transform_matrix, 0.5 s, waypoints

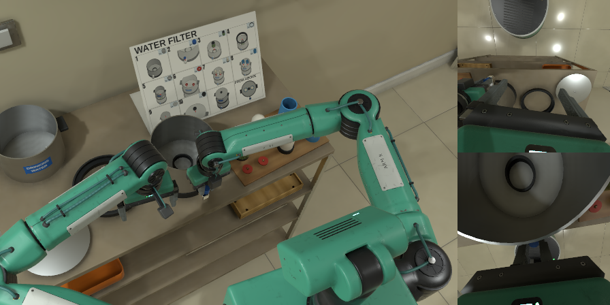R 535 37 97, 1 0 -100, 16 -99 0, 21. L 448 225 257, 0 0 -100, 0 100 0, 110. Base. Camera -99 349 1374, 48 -27 -84, -36 -93 10
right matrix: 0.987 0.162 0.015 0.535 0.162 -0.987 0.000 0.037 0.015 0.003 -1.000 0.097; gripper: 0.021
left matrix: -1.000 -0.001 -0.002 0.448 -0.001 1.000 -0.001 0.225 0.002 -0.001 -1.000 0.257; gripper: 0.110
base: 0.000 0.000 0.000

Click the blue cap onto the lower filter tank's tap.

right matrix: 0.987 0.161 0.009 0.537 0.161 -0.987 -0.004 0.033 0.009 0.005 -1.000 0.094; gripper: 0.001
left matrix: -1.000 -0.001 -0.003 0.448 -0.001 1.000 -0.001 0.225 0.003 -0.001 -1.000 0.257
